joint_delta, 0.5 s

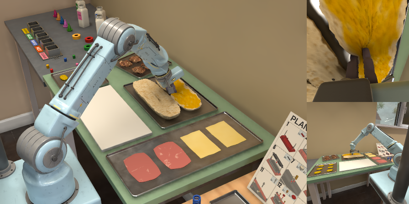R joints -17 49 15 87 -50 38 -40, 652 255 903, 35 -1 -93, 93 -5 35, 9. Torso joints 525. Base. Camera -65 -979 1787, 38 75 -55, 88 -48 -4

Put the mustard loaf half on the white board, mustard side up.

R518477528463518574427498 B500500500
